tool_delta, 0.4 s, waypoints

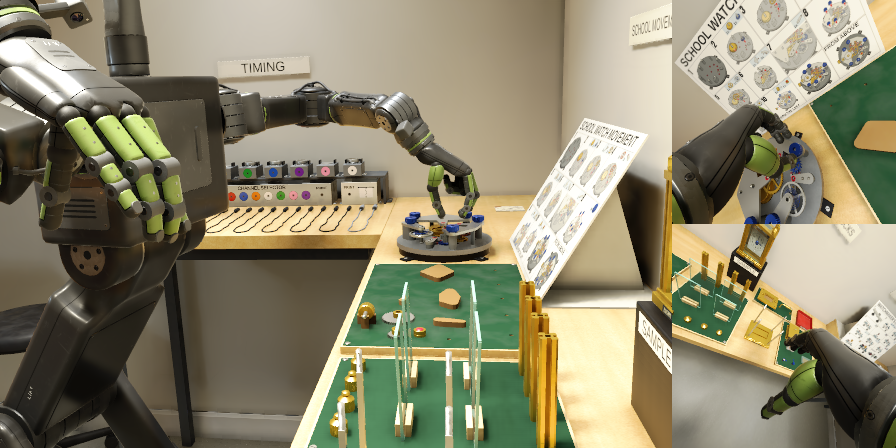R -178 90 472, 0 100 0, 93 0 -36, 96, tips 15 -12 123, 21 106 124, 4 106 125, -13 107 122, -28 104 102. L 217 252 1219, 0 100 0, -99 0 14, 25, tips 16 -27 124, 23 -67 125, 6 -67 125, -10 -40 65, -21 -38 57. Base. Camera 344, -1 21 98, 100 5 0

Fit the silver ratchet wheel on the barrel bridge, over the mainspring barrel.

R500500500 L500500500500500500534t499534500i494465500m500523462r500501501l500500502 B500500500
